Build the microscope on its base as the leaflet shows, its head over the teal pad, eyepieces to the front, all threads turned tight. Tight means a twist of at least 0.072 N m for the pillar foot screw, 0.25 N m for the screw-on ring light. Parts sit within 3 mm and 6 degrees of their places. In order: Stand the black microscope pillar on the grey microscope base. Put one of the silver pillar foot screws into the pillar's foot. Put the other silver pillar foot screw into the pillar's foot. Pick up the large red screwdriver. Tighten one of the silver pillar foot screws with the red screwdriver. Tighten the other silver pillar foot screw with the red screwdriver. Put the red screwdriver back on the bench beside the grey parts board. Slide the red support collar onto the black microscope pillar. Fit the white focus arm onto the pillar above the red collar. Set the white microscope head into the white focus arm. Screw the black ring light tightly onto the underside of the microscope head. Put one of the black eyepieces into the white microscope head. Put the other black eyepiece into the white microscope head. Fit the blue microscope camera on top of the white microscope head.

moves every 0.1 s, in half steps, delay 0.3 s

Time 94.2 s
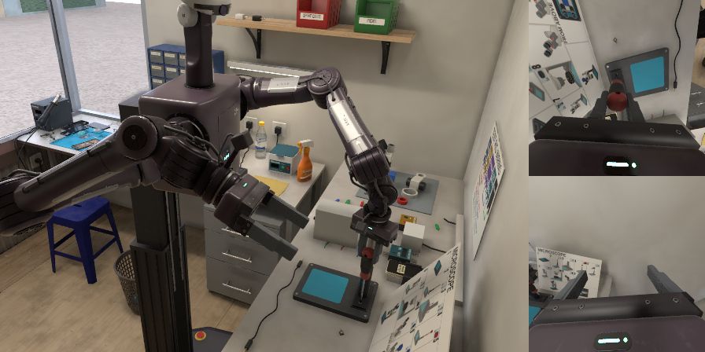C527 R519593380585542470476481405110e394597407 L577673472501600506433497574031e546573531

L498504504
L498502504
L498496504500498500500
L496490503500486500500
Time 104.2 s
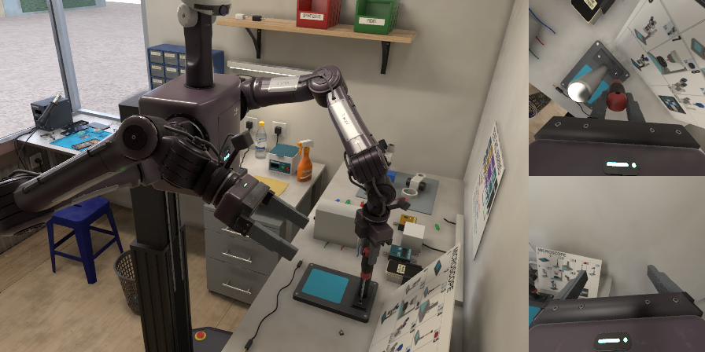C527 R519593380585542470476481405110e394597407 L576674472502600504521504402031e546572532

L496504503502608505500e497504492
L496504503502606505500e498504495
L498504504502606505500e500508496
L498504504502608505500e500508496
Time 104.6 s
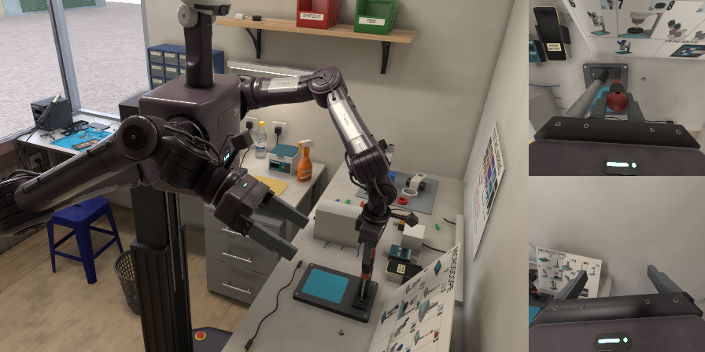C527 R519593380585542470476481405110e394598407 L577674472501600505435504424031e546573532

L498504504502608505500e500508496
L498504504502606505500e498504495
L498504504502606505500e498504495
L498504504502608505500e500510496
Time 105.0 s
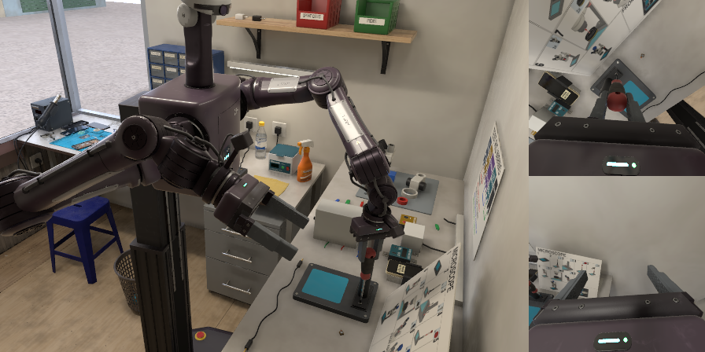C527 R519593380586542470476481405110e394597407 L576674472501600505401502484031e546573532

L498504504502608505500
L498504504502600505500
L496504503501562503500
L496504503502522501500
